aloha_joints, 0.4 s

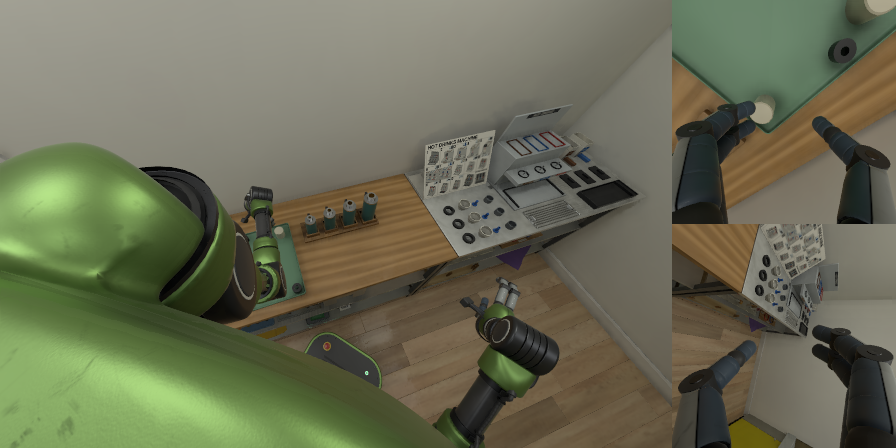R joints 5 -21 143 0 -100 0, 460 -254 383, 89 -9 -45, 45 -4 89, 62, tips 0 -40 146, 12 39 147, -12 39 147. L joints 45 12 79 -30 -64 -128, 403 610 138, -1 -2 -100, 0 100 -2, 63, tips 0 41 146, 12 -39 147, -12 -39 147. Torso joints 816. Base. Head 31 58. Camera 92 36 1008, 46 27 -84, 51 -86 0
[0.785, 0.205, 1.374, -0.521, -1.119, -2.240, 0.50, 0.000, 0.041, 0.146, 0.012, -0.039, 0.147, -0.012, -0.039, 0.147, 0.084, -0.358, 2.501, -0.005, -1.738, 0.008, 0.49, 0.000, -0.040, 0.146, 0.012, 0.039, 0.147, -0.012, 0.039, 0.147, 0.816, 0.000, 0.000, 0.000, 0.533, 1.005]

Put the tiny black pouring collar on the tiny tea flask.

[1.012, 0.277, 1.158, -0.480, -0.892, -2.344, 0.50, 0.000, 0.040, 0.146, 0.012, -0.039, 0.147, -0.012, -0.040, 0.147, 0.084, -0.357, 2.500, -0.006, -1.738, 0.009, 0.49, 0.000, -0.040, 0.146, 0.012, 0.039, 0.147, -0.012, 0.039, 0.147, 0.816, 0.000, 0.000, 0.000, 0.531, 1.005]
